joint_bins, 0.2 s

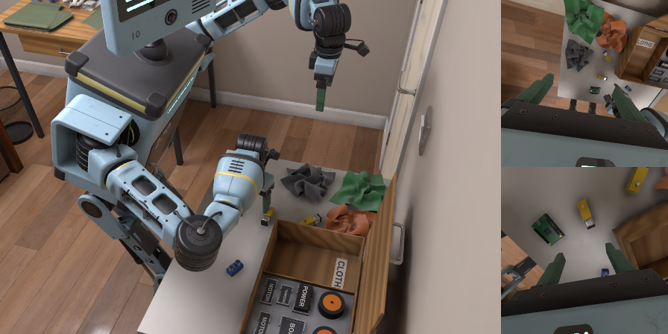R joints 96 29 -84 120 75 -95 17, 377 -79 111, 0 0 -100, 96 -29 0, 76. L joints 147 21 -105 80 -60 94 -125, 522 110 385, 0 0 -100, 0 -100 0, 110. Torso joints 435. Base. Camera 643 -932 1096, -22 69 -69, 96 29 -2

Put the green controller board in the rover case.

127 116 119 134 123 130 123 176 127 128 128 128 128 128 128 255 129 128 128 128
